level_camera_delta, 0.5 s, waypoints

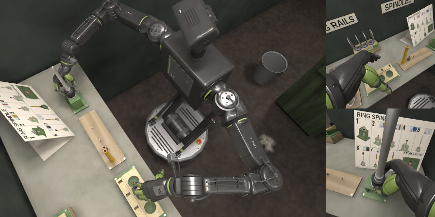R -438 1071 566, 24 87 -43, -85 -2 -52, 39, tips 15 18 124, 24 73 125, 7 72 125, -10 40 59, -21 40 53. L -15 915 113, -19 90 39, 90 0 44, 96, tips 15 12 123, 21 -106 124, 4 -106 125, -13 -107 122, -28 -104 102. Base. Camera 2005, 4 91 41, 100 -5 0

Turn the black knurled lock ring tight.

R503502501500567499485t501518496i498490497m500490497r499502498l500501499 L500500500
